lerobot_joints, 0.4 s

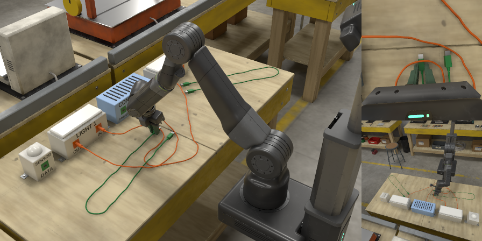R joints -6 51 87 -22 45 110, 593 -60 876, 1 -26 -97, -100 -5 0, 14. Torso joints 488. Base. Camera -352 974 1987, 49 -63 -61, -80 -60 -2
{"j1.pos": -6.3, "j2.pos": 51.1, "j3.pos": 86.9, "j4.pos": -21.7, "j5.pos": 44.8, "j6.pos": 109.5, "grip.pos": 13, "t1.pos": 488.4, "forward.pos": 0.0, "left.pos": 0.0, "turn_left.pos": 0.0}

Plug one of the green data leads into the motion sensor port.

{"j1.pos": -9.0, "j2.pos": 50.5, "j3.pos": 86.5, "j4.pos": -21.1, "j5.pos": 46.6, "j6.pos": 110.3, "grip.pos": 0, "t1.pos": 488.4, "forward.pos": 0.2, "left.pos": 0.0, "turn_left.pos": 0.0}
